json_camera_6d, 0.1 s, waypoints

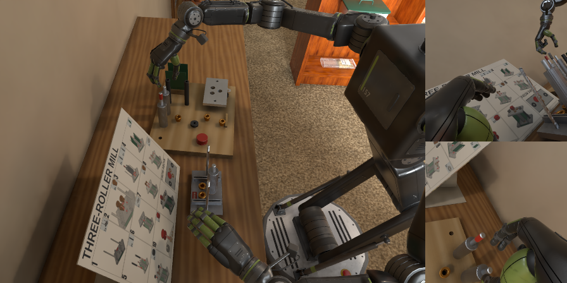R -156 -209 1043, -5 67 74, -83 39 -40, 46, tips 15 17 124, 24 77 126, 6 78 125, -10 40 66, -21 39 59. L -8 221 785, -57 -6 82, 44 82 37, 96, tips 15 12 123, 21 -106 124, 4 -106 125, -13 -107 122, -28 -104 102. Base. Camera 839, 5 -67 -74
{"right": {"position": [-0.156, -0.209, 1.043], "rotation": [0.558, 0.636, -0.533, -0.829, 0.388, -0.404], "gripper": 0.046, "thumb": [0.015, 0.017, 0.124], "index": [0.024, 0.077, 0.126], "middle": [0.006, 0.078, 0.125], "ring": [-0.010, 0.040, 0.066], "little": [-0.021, 0.039, 0.059]}, "left": {"position": [-0.008, 0.221, 0.785], "rotation": [0.693, -0.572, 0.438, 0.441, 0.818, 0.370], "gripper": 0.096, "thumb": [0.015, 0.012, 0.123], "index": [0.021, -0.106, 0.124], "middle": [0.004, -0.106, 0.125], "ring": [-0.013, -0.107, 0.122], "little": [-0.028, -0.104, 0.102]}, "base": [0.000, 0.000, 0.000]}

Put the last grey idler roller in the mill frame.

{"right": {"position": [-0.168, -0.200, 1.083], "rotation": [0.572, 0.633, -0.522, -0.819, 0.399, -0.413], "gripper": 0.046, "thumb": [0.015, 0.016, 0.124], "index": [0.024, 0.078, 0.126], "middle": [0.006, 0.078, 0.125], "ring": [-0.010, 0.040, 0.066], "little": [-0.021, 0.039, 0.059]}, "left": {"position": [-0.008, 0.221, 0.785], "rotation": [0.694, -0.572, 0.437, 0.441, 0.817, 0.371], "gripper": 0.096, "thumb": [0.015, 0.012, 0.123], "index": [0.021, -0.106, 0.124], "middle": [0.004, -0.106, 0.125], "ring": [-0.013, -0.107, 0.122], "little": [-0.028, -0.104, 0.102]}, "base": [0.000, 0.000, 0.000]}
